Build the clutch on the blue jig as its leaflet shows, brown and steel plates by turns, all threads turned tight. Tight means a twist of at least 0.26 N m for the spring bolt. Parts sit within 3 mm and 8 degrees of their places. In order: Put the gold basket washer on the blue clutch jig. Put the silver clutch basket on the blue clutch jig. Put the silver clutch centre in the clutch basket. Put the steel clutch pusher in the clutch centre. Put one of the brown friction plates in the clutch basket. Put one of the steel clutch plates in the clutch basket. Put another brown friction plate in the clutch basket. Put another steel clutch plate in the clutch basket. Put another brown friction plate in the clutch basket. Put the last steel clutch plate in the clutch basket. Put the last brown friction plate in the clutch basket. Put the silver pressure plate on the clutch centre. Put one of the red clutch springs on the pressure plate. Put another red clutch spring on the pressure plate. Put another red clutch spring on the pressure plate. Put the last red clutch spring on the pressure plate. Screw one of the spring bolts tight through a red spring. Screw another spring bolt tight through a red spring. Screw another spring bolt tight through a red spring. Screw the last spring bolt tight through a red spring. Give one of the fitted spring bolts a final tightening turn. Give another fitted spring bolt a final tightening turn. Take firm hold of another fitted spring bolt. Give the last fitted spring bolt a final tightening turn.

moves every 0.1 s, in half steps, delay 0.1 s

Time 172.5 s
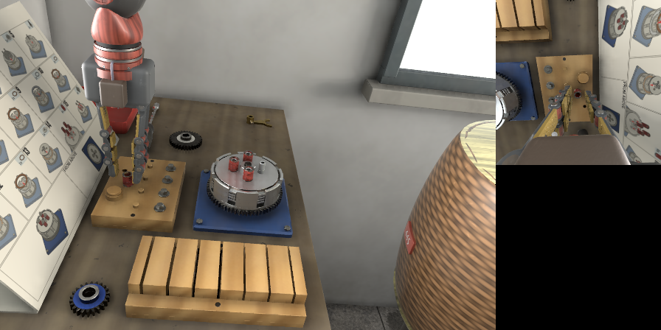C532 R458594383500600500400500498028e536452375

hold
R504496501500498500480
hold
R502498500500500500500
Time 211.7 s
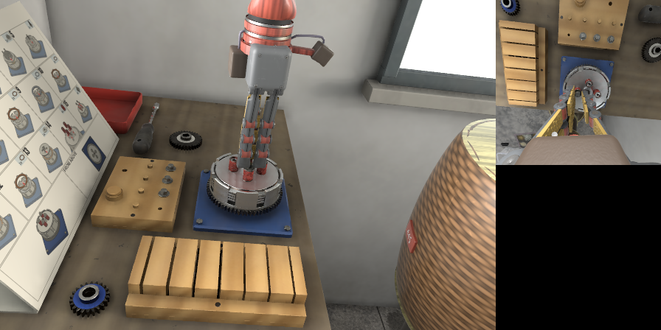C532 R508578380500600501472500596014e572425372

R500496500500376502500
R500498500500378502500
R502500500500378500500
R504502501500376500500
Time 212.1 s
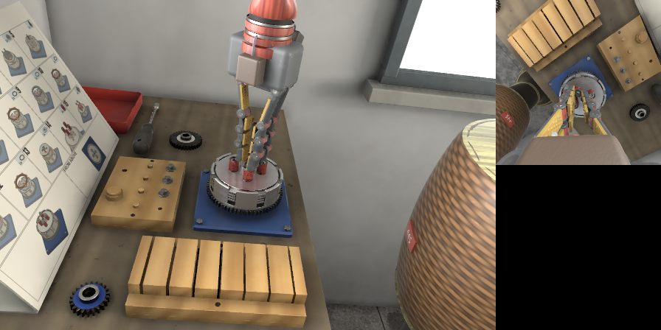C532 R508578379499600500405499531014e572425372

R502504500500376500500
R504504501500376500500
R502504500500376500500
R504504501500402500486
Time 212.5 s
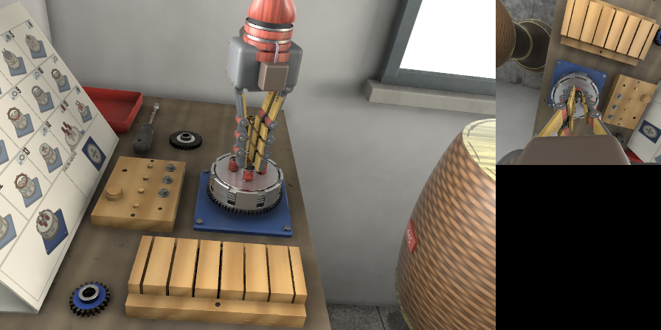C532 R508579379500600500410500456014e571425372

R504500501500450500500
R504498501500486500500
hold
hold
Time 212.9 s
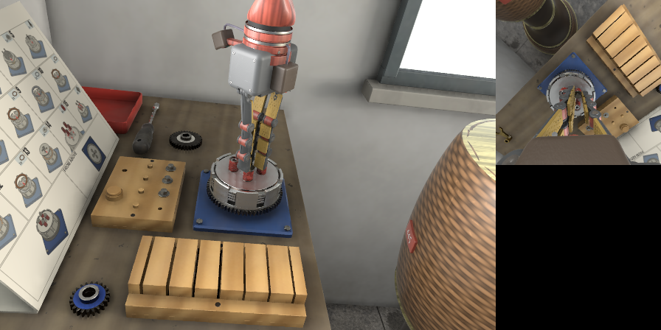C532 R508580379500600500438500422014e571426372

hold
hold
hold
hold
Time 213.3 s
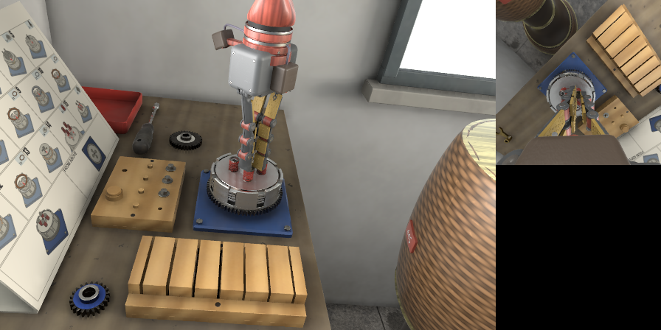C532 R508580379500600500438500422007e571426372

hold
R502496502500524500500
R502498502500570500500
R502498502500606500500
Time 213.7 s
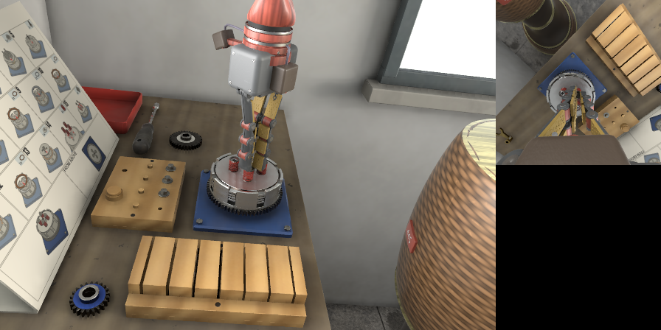C532 R508580379500600500429500430006e570426372

R501498504500618500500
R501498504500618500500
R503498505500620500500
R504498503500620500500
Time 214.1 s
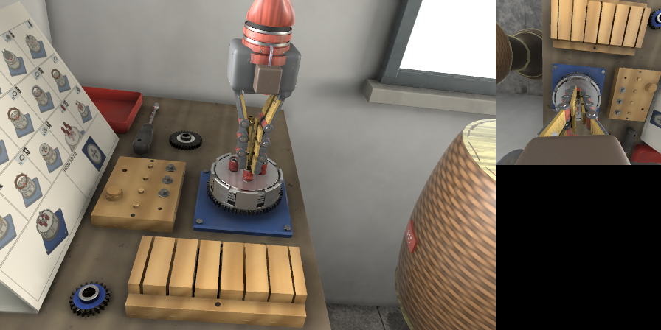C532 R508580379500600500400500504006e570426372

R504498503500620500500
R504498503500620500500
R504498503500620500500
R504498503500620500500
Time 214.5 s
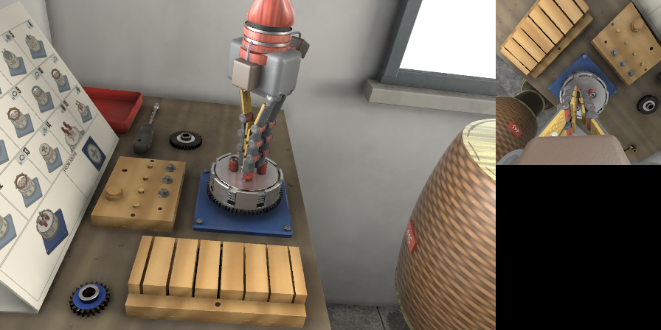C532 R508580380500600500429500571006e570426372

R504498503500620500500
R504498503500620500500
R504498503500618500500
R504498501500618500500
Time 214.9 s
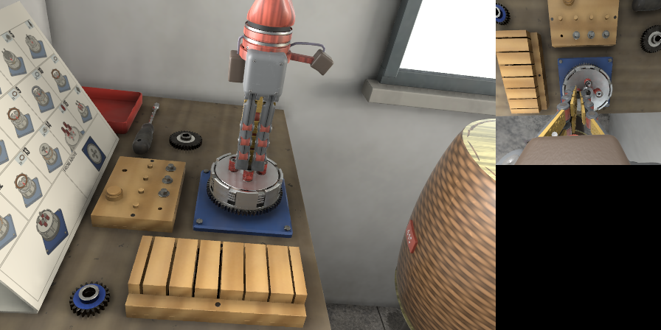C532 R508580380500600500506500600006e570426372

R504498501500620500500
R504498501500620500500
R504498501500620500500
R506504501500612500500
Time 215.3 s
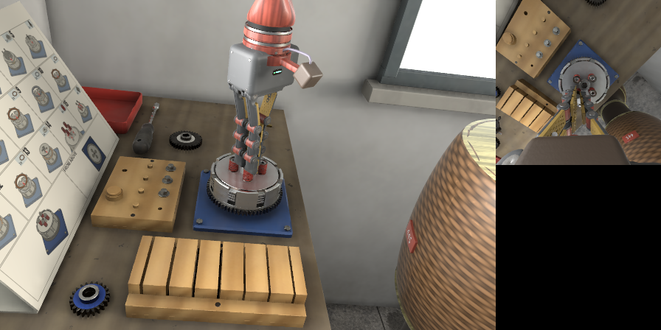C532 R509580380501600500578499562006e570426372

R508512499500594500500
R510520500500580500500
R514528501500574500500
R514532501500572498500
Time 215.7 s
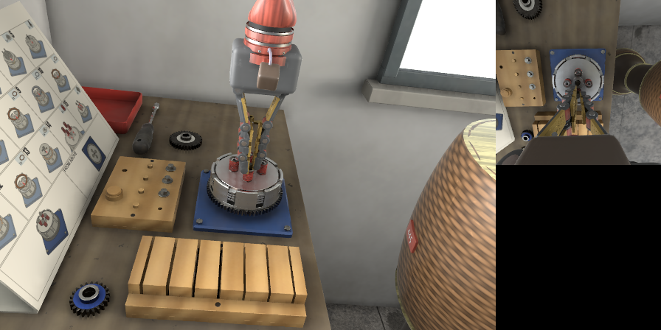C532 R509580379500600500600500499006e570426372

R514532501499570496500
R514530501499570496500
R514530501498570498500
R514530501498556498500
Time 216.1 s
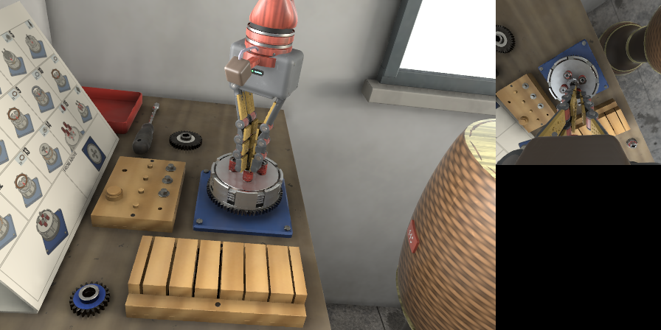C532 R509581379499600500584501446007e570426372

R514530501499530496500
hold
hold
R510512502
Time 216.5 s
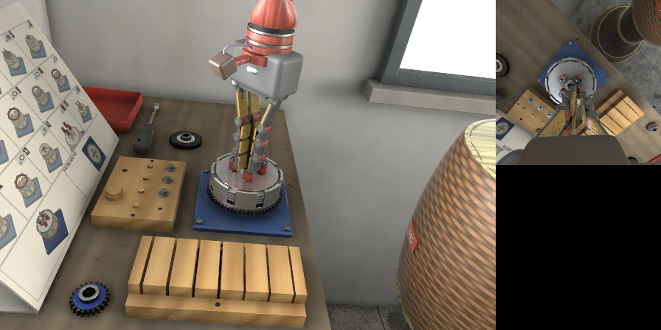C532 R509581379499600500573501432007e570426372

R504498501500502498510
R504496503500502498509
hold
hold
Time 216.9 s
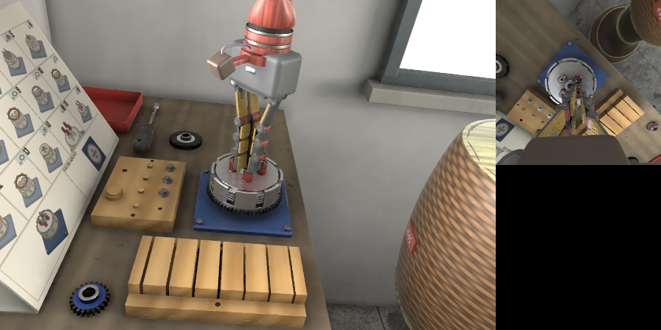C532 R508581379500600500572500431007e571426372

hold
R504496503
hold
hold
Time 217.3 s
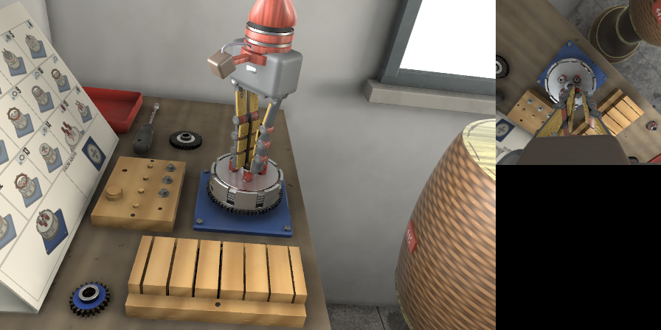C532 R509580379500600500572500431016e571426372

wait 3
R502498500
hold
R500498500
hold
hold
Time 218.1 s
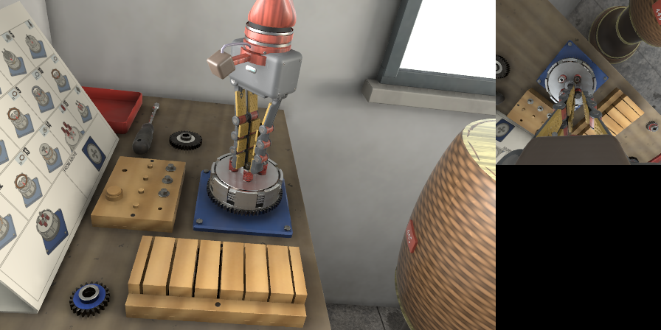C532 R508580379500600500572500431016e570426372

hold
R504486501
R502474502500494500500
R496468501500472500500
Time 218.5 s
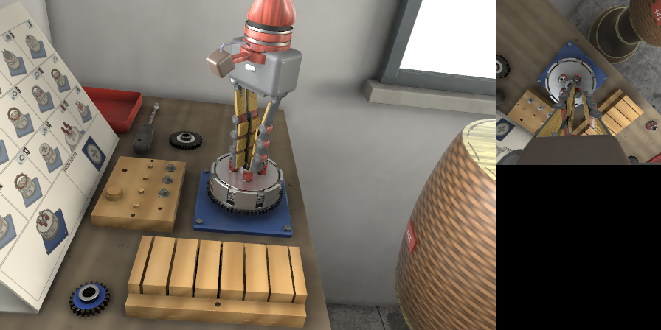C532 R508579379500600500572500431016e571426372

R489474502500444500500
R482484501498416500500
R475490502498396500500
R473494501500388500500
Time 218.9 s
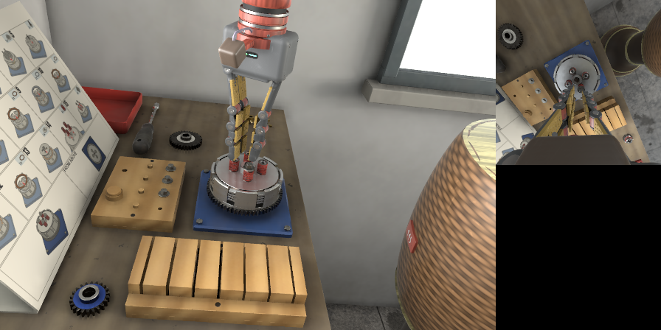C532 R505575379501600499598499479016e571425371

R475496502500386500500
R478496500500386500500
R476496500500384500500
R476496500500384500500
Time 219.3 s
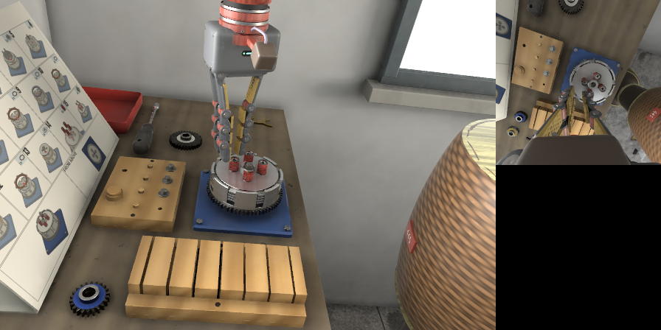C532 R500575379501600500588499547016e569426371

R475498502500386502500
R475496502500386502500
R475496502500386500500
R473496501500386500500
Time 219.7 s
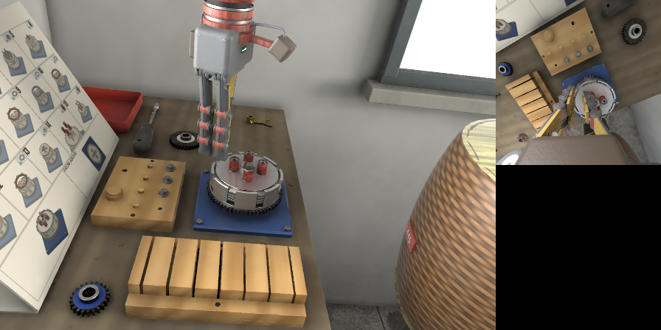C532 R494575379500600501526499597016e566427371

R473498501500386500500
R475498502500384500500
R478498500500384500500
R475496502500386502500
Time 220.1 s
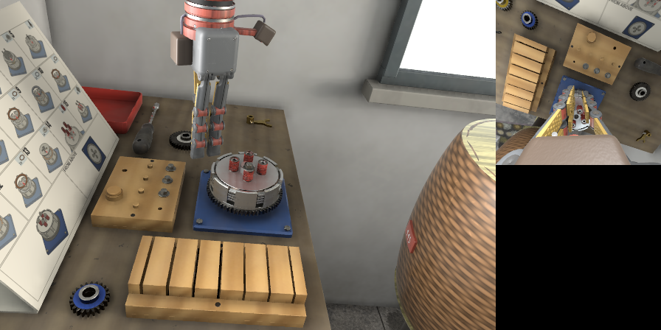C532 R488575379500600501439500579016e562430371

R475498502500386502500
R475508502500386500500
R476522500500386500500
R476536500500386500500
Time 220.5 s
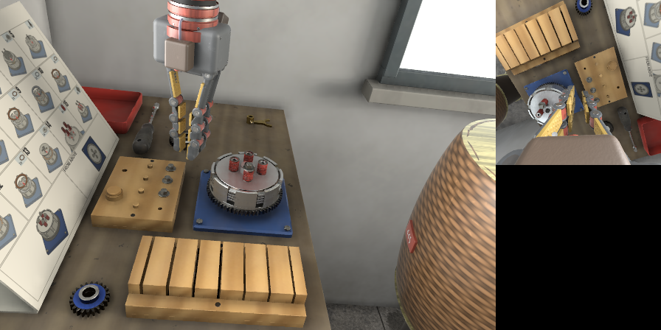C532 R482577378500600500401500511016e557433371

R473540501500386502500
R475540502500390502500
R479538502500398502500
R484532501500412500500
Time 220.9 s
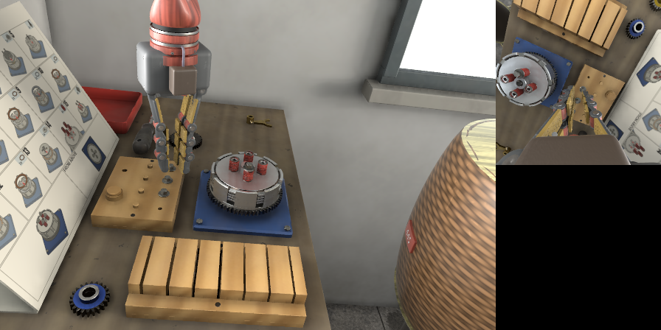C532 R477585378500600500416500446016e552438372

R488526500500430500500
R490516500500450502500
R496510501500468502500
R500502502
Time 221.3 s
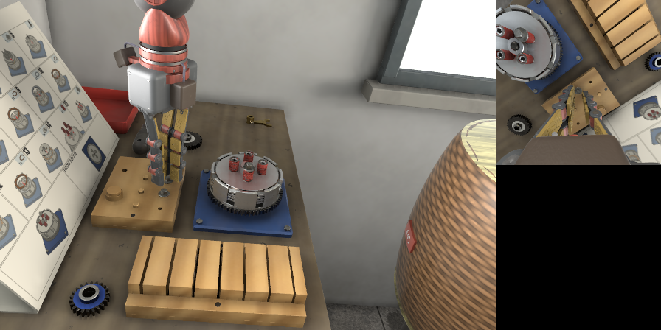C532 R474591378500600500449500414016e547443372

R502498502500496500500
hold
hold
R502502500
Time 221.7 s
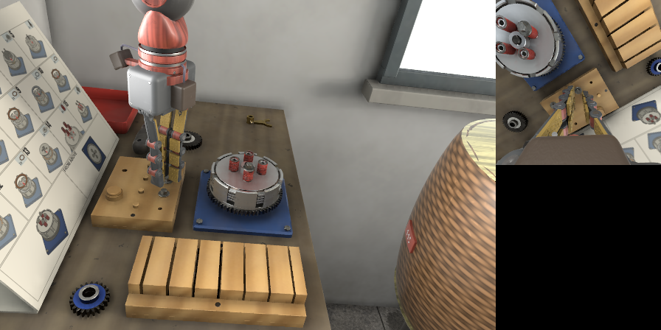C532 R474591378500600500452500412016e546444372

R502508500
R504512501
R504512501
R504512501
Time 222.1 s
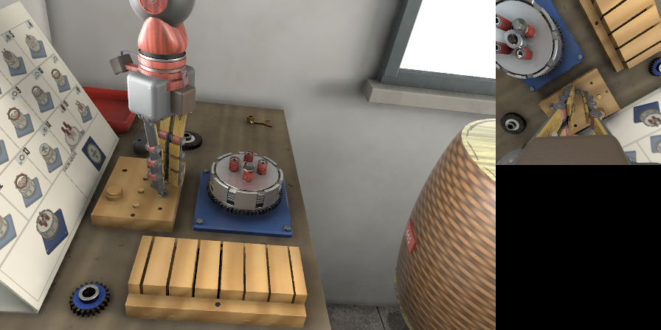C532 R474594378500600500452500412016e545445372

R502512500
R502514502
R504514503
R504510503
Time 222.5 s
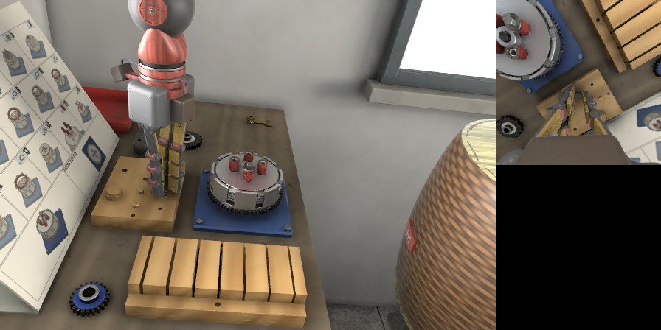C532 R474597378500600500452500412016e544448372

R502506500
R502504500500500502492
R502504500500500500484
hold
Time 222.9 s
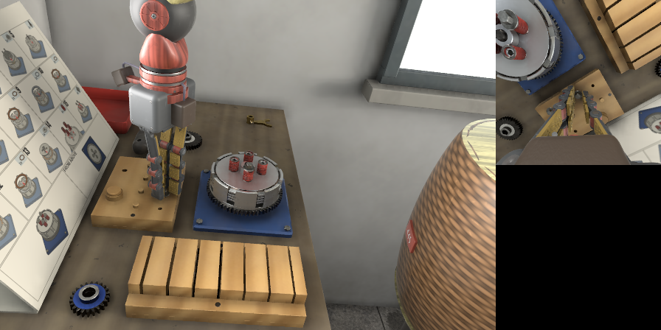C532 R474598378500600500452500412016e543448372

hold
hold
hold
hold
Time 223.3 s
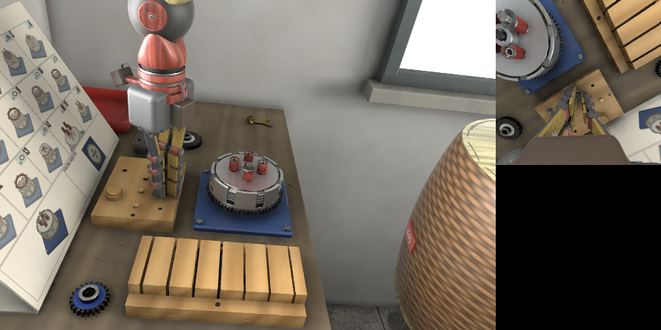C532 R474598378500600500452500412008e543448372

hold
hold
hold
hold
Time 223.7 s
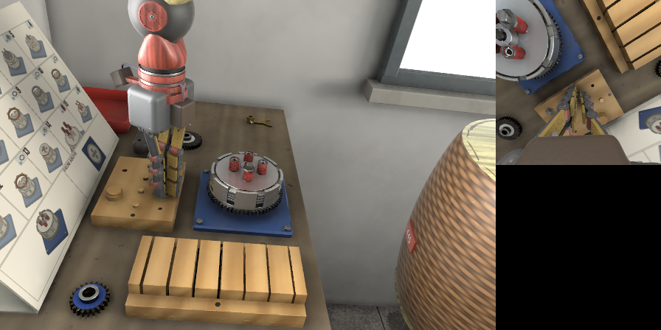C532 R474598378500600500452500412007e543448372

hold
R504482503
R506458503
R511434504
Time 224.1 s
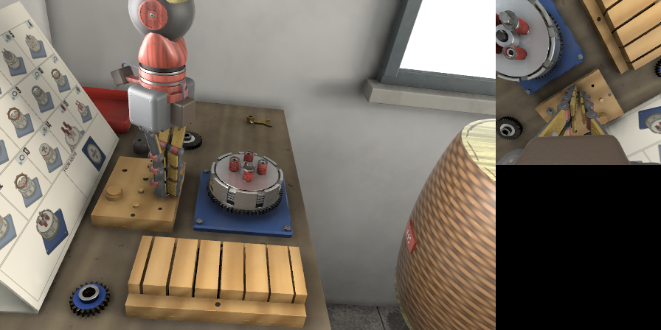C532 R474595378500600500452500412006e545446372

R525424509
R538416515
R551414520
R574432528
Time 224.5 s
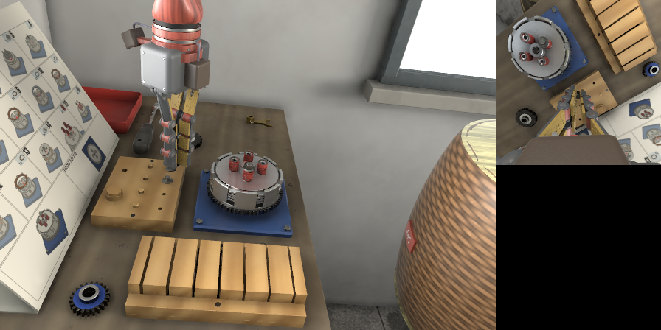C532 R481579381499600500452500412006e556434373

R595458536
R603482539
R595494536
R576500528
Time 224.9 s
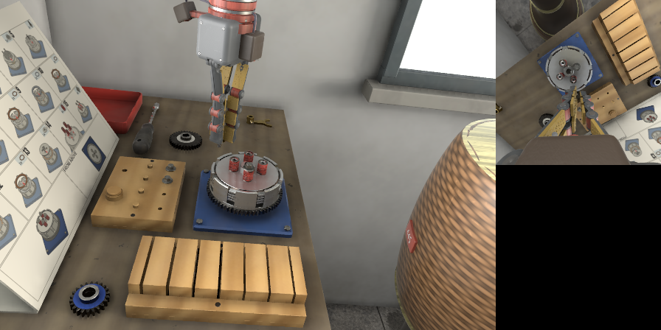C532 R498573387499600500452499412006e567427375

R559504523
R536512515
R517516507
R506510503500500500500
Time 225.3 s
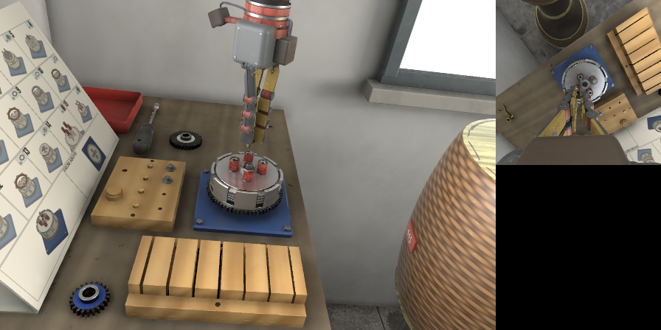C532 R508575391500600500452500412006e573424377

R502502500
hold
hold
R504498503
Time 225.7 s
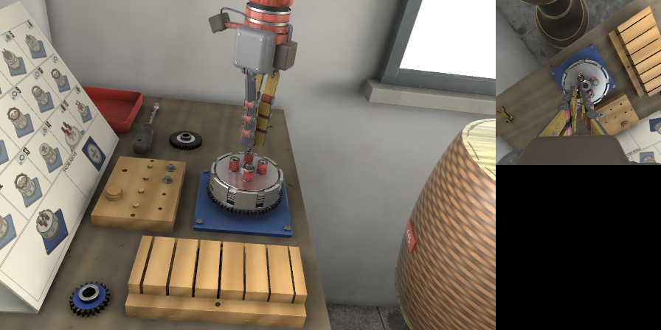C532 R508576391500600500452500412006e573425377

R504504503
R502510502
R502512500
R502506500
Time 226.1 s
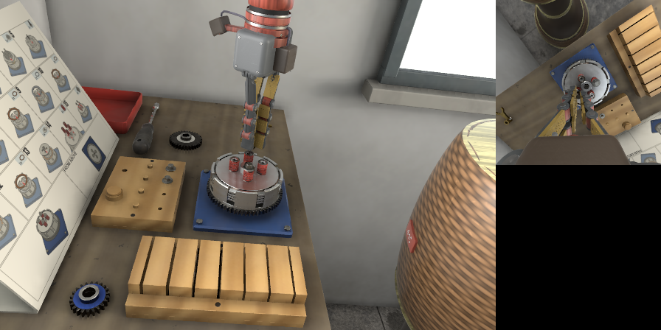C532 R508579391500600500452500412006e572426377

hold
hold
hold
hold
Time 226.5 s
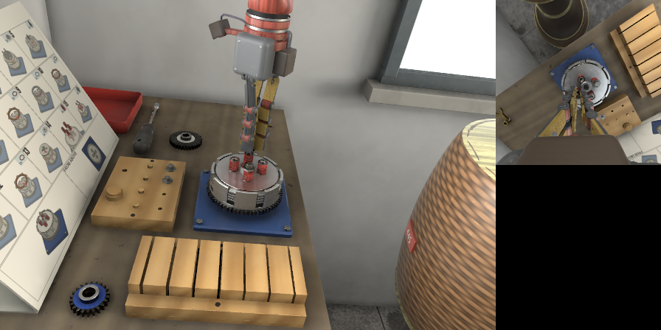C532 R508579391500600500452500412006e571426377

R504502501
R504506501500506500500
R504504501500546500500
R504500501500588500500
R504500501500612500500
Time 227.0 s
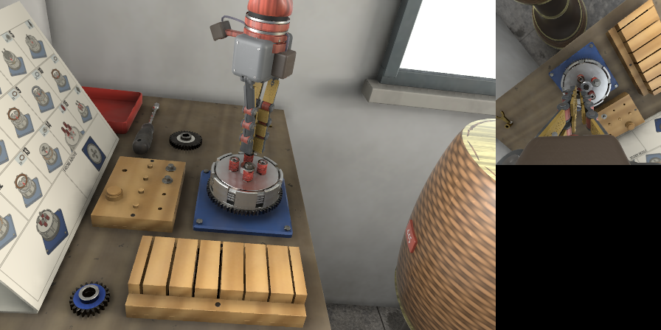C532 R508580391500600500442500418006e571426377

R504500503500618500500
R504500503500620500500
R504500503500620500500
R504500503500618500500
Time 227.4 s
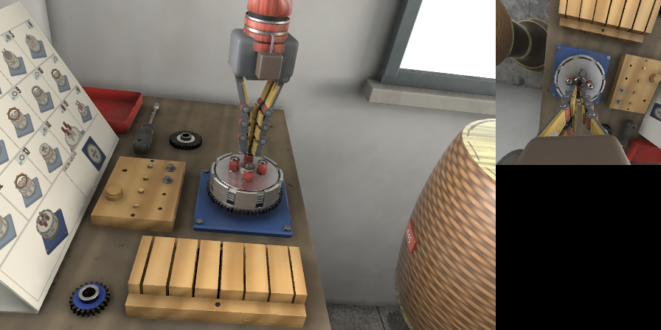C532 R508580391500600500401500485006e571426377

R504500503500618500500
R506500503500620500500
R506500501500620500500
R506500501500620500500
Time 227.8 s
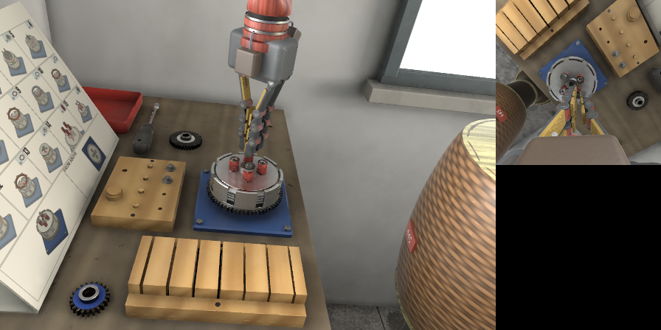C532 R508580392500600500430500571006e571427377

R506500501500618500500
R506500501500618500500
R506500501500618500500
R506500501500620500500
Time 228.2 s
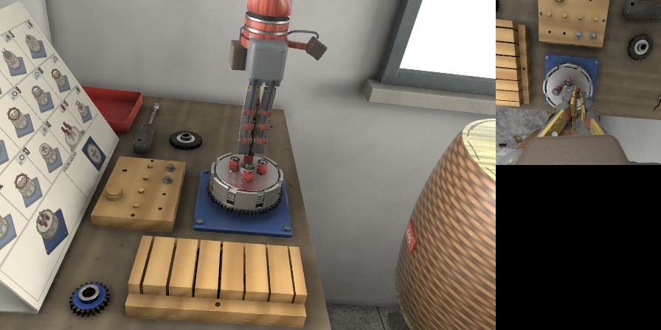C532 R508580392500600500494500600006e571427377

R506500501500620500500
R506500499500620500500
R506500499500618500500
R504500499500618500500
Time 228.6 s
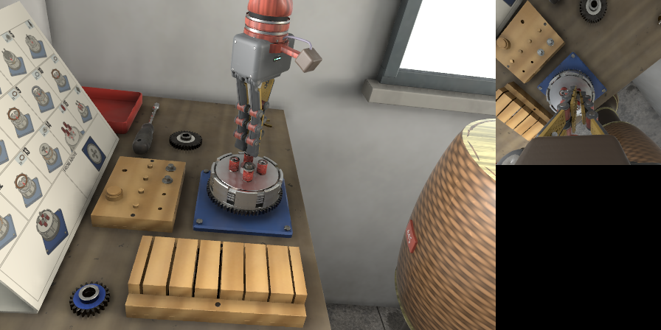C532 R509580392500600500577500563006e571427377

R504500499500620500500
R504500499500620500500
R504500499500618500500
R504500499500618500500
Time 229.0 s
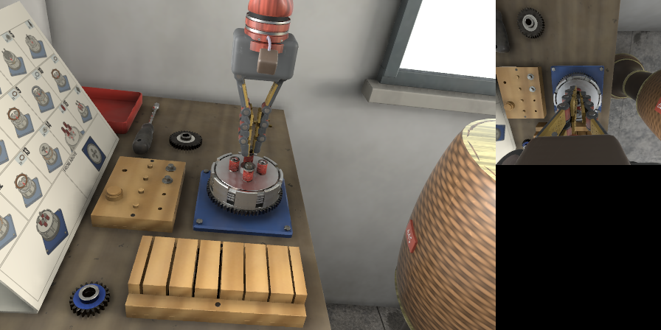C532 R509580391500600500599500486006e571427377

R504500499500620500500
R504500499500620500500
R504500501500612500500
R504500501500572500500
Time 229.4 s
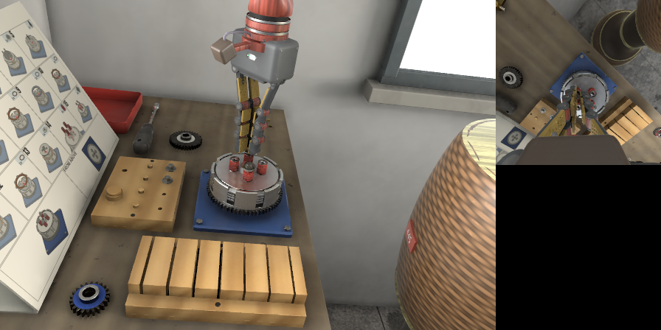C532 R509580391500600500564500423006e571427377

R504500501500530500500
hold
hold
R504500501500500500510
